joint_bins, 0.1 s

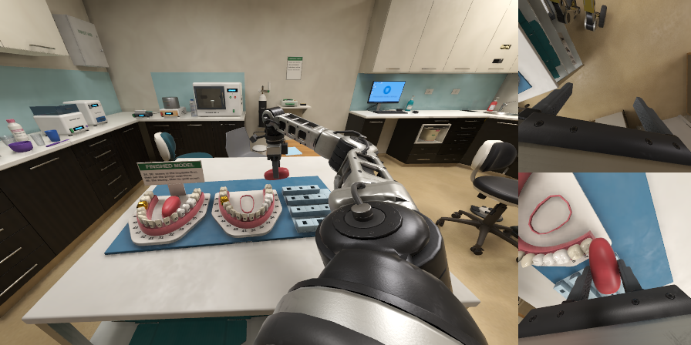R joints 64 83 -51 68 -101 106 -38, 346 -624 972, -10 -3 -99, 35 -94 -1, 46. L joints -14 139 39 86 138 -105 26, 377 298 1241, 0 0 -100, 0 100 0, 110. Torso joints 386. Base. Head -58 28. Camera 88 -78 1287, 47 -75 -47, -85 -53 0

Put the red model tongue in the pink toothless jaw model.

128 125 129 132 130 131 99 82 128 128 128 128 128 128 128 255 128 128 128 128 128 128
